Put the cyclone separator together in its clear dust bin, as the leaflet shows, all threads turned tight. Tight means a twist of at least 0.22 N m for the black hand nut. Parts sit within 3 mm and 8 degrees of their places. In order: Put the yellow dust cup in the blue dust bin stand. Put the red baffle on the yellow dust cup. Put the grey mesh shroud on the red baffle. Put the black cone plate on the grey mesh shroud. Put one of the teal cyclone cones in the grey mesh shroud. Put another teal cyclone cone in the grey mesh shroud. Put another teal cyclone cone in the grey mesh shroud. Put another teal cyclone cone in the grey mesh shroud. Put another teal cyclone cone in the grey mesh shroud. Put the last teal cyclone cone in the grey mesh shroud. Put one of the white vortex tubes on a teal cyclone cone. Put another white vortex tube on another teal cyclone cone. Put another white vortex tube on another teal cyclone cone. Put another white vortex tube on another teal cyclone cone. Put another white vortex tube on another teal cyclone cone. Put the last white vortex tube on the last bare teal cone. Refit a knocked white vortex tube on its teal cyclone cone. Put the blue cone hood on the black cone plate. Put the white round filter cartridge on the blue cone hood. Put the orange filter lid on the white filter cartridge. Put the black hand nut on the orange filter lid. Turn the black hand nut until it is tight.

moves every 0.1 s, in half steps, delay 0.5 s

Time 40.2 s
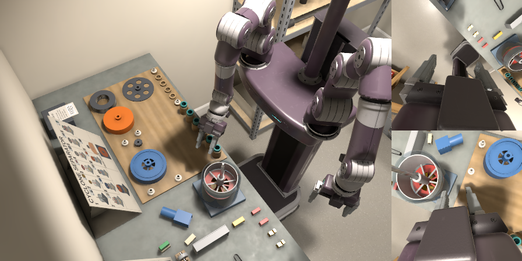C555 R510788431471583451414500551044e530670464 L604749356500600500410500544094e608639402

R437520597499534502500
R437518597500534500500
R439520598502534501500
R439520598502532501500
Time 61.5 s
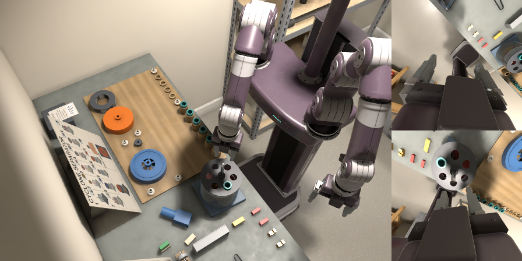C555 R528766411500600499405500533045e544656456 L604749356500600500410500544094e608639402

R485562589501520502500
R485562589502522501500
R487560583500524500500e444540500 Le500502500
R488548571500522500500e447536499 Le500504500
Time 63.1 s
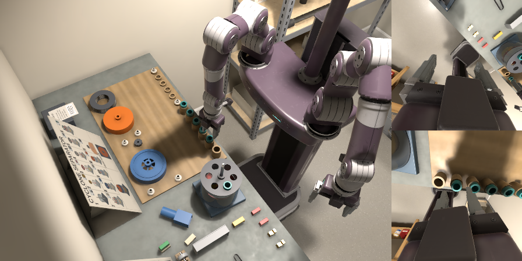C555 R519799457500600500424500565045e522672459 L604749356500600500410500544094e608640402

R499544502
R501534504
R501522502
R501510502
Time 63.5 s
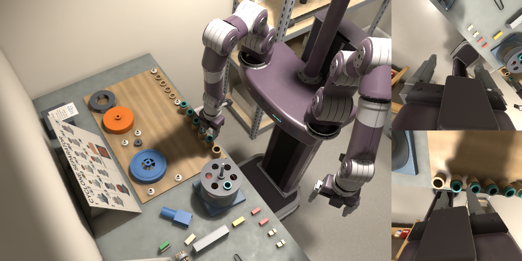C555 R519802457500600500424500565045e521673459 L604749356500600500410500544094e608640402

hold
hold
R499498502500500500460
R499498502500500500460
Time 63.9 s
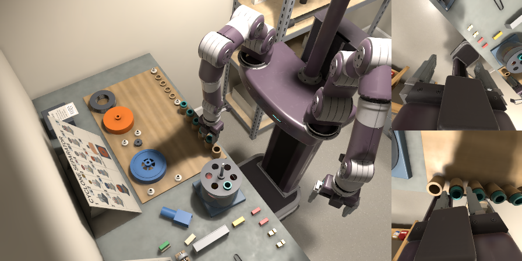C555 R519810457500600500424500565045e518682456 L604749356500600500410500544094e608640402

R499498502500500500469
hold
R499496502
R499480502
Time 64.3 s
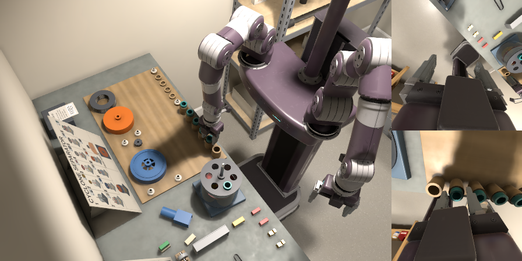C555 R519811457500600500424500565044e518684455 L604749356500600500410500544094e608640402

R501460502500502500500
R501440502500504500500
R502428499
R510426478500496500500
R516430455500486500500e553440510
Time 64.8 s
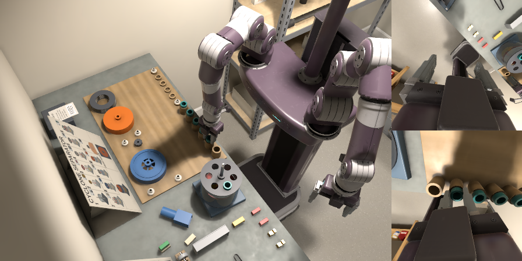C555 R519811457500600500424500565030e518683455 L604749356500600500410500544094e608640402

R521434435501478498500e564450508 Le500500500
R524438424502476499500e563460504
R527440418500482500500e555466496
R527442418e544470491 Le501502498
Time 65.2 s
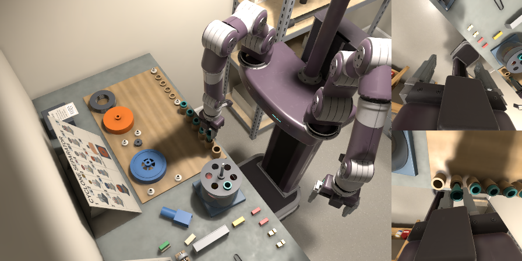C555 R519800457500600500425500566030e522672459 L604749356500600500410500544094e608640402

R527444418499504498500
R528446414499514498500
R531454411499522498500
R532464409499526498500
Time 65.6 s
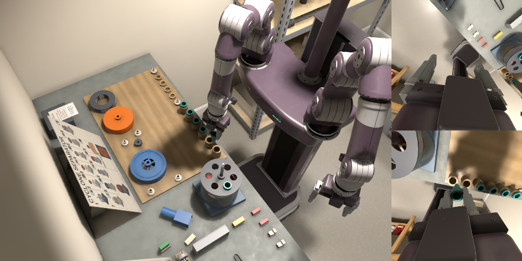C555 R523786444499600501417499555030e534661461 L604749356500600500410500544094e608640402

R529482411498526499500
R527500414498524499500
R522514433498518499500
R516518455498510499500
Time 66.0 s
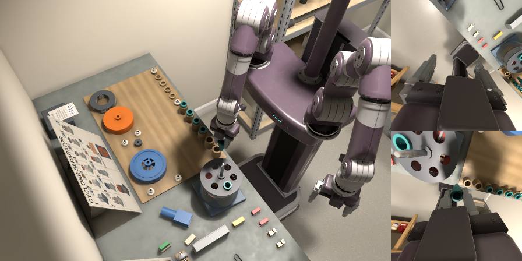C555 R529774427499600500418499557030e543656459 L604749356500600500410500544094e608640402

R510520478498506499500
R504518493
R502512501
R500504500
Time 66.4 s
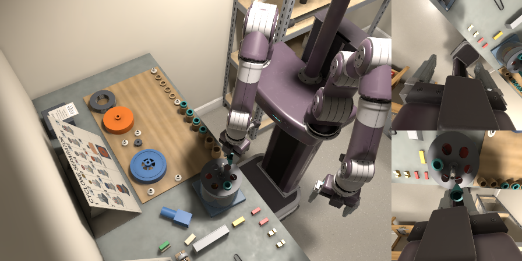C555 R535770407499600501429499571030e547659452 L604749356500600500410500544094e608640402

hold
R499500502
hold
hold
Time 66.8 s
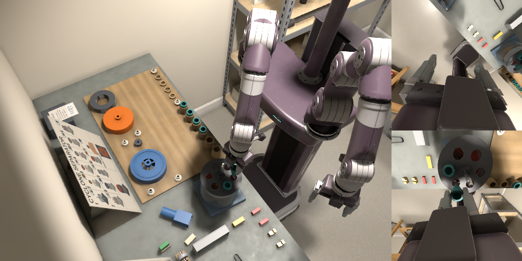C555 R538774401500600500433500575030e548664447 L604749356500600500410500544094e608640402

R501512502
R501528502
R501540502
R501546502
R501540502
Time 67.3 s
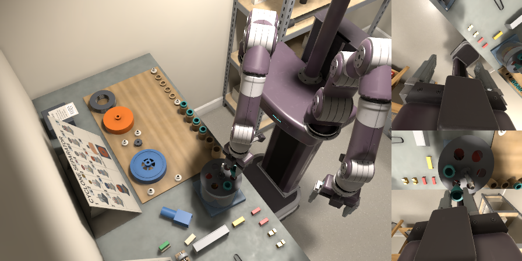C555 R538775401500600500433500574030e548665446 L604749356500600500410500544094e608640402

R501528502
R501520502
R501516504
R501508504
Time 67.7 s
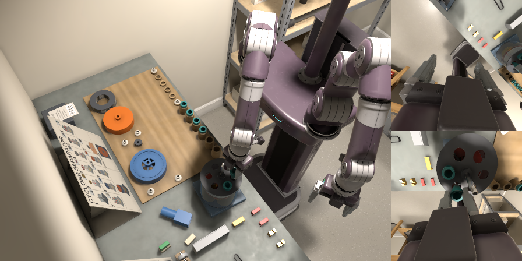C555 R538780401500600500433500575030e548669444 L604749356500600500410500544094e608640402

R499502502
hold
hold
R499500502500500500510
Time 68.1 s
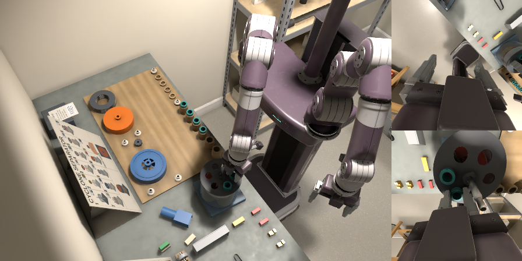C555 R538788401500600500433500574030e547673441 L604749356500600500410500544094e608640402

R499500502500500500506
hold
hold
R501488502
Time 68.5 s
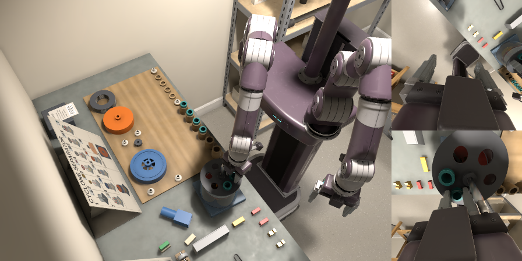C555 R538789401500600500433500575030e547674441 L604749356500600500410500544094e608640402

R501472502
R497462512500496500500
R492464529500494500500
R484474545500486500509
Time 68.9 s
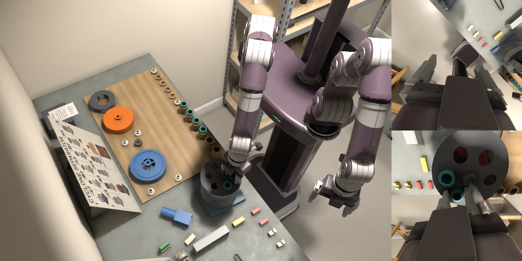C555 R538789401500600500433500575036e547674441 L604749356500600500410500544094e608640402

R479486558500474500500
R477496566500466500500
R476502568502464501500
R476506568502462501500
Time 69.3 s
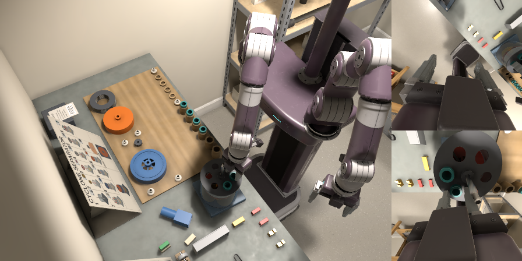C555 R537783402500600500432500573036e547671443 L604749356500600500410500544094e608640402

R476512568502462501500
R474518578502468501500
R469524589499476502500
R465530596499490502500
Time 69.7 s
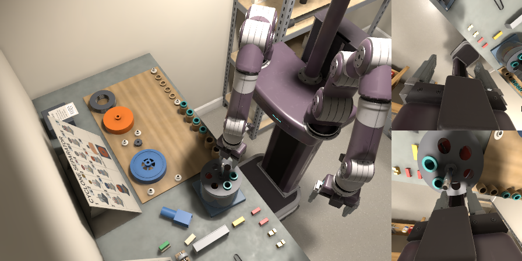C555 R533781414500600499419500559045e545664449 L604749356500600500410500544094e608640402

R465534596502508501500
R466538599502520501500
R465536596502528501500
R465536596500534500500e451528547 Le502500501
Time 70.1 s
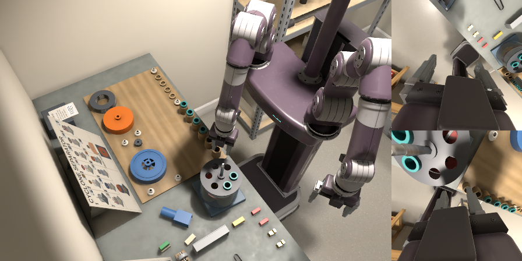C555 R527784429500600500407500536045e540662454 L604749356500600500410500544094e608640402

R468534593500536500500e464532565 Le500498500
R472526575500532500500e483528566 Le500498500
R481514551500524500500e493518550 Le500498500
R489506528500514500500e503510530 Le500498500
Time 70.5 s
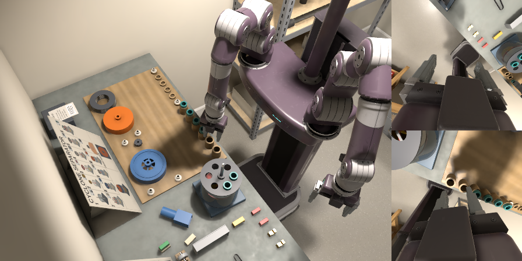C555 R520792449500600500409500542045e530665460 L604749356500600500410500544094e608640402

R493502511e503504513
R497500503500502500500e503502505
hold
hold
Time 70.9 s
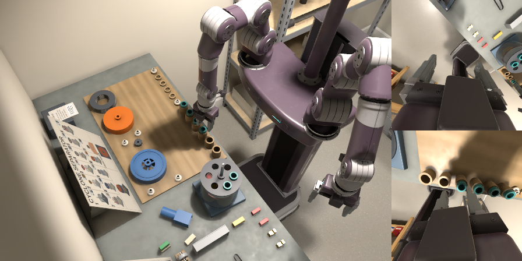C555 R513799467500600500421500562045e520671470 L604749356500600500410500544094e608640402

R499498502
hold
hold
hold
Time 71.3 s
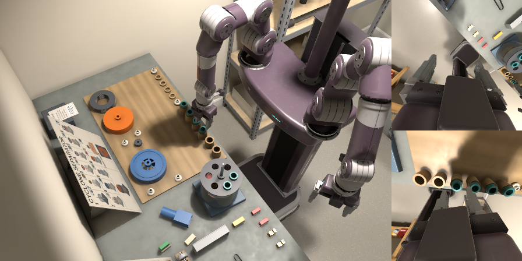C555 R512799469500600500424500565045e519672474 L604749356500600500410500544094e608639402

hold
hold
R500500500
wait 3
R501516502e504518501 Le500498500
R501534502e490534491
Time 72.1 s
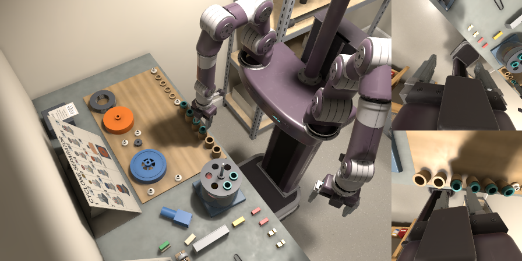C555 R512799469500600500424500565045e520672474 L604749356500600500410500544094e608639402

R501544502e474542481
R501546502e474542479
R501536502e483536485
R501522502
hold
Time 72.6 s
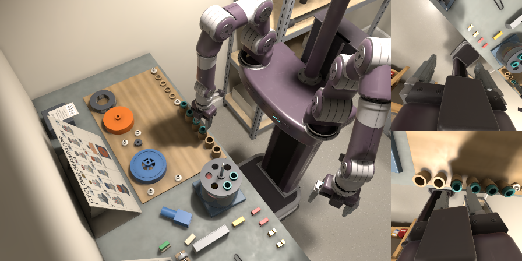C555 R512801469500600500424500565045e520674474 L604749356500600500410500544094e608639402

R501502502
hold
R502500501500500500460
R502498501500500500460
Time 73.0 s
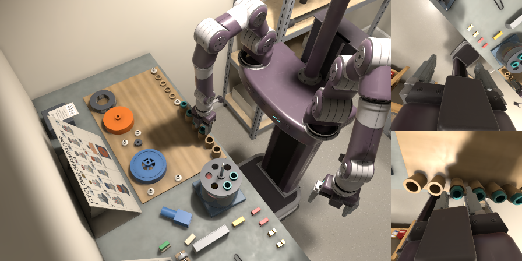C555 R513810469501600501424500565045e515683471 L604749356500600500410500544094e608639401

R499498502500500500463
hold
R501488502
R501470502499502502500
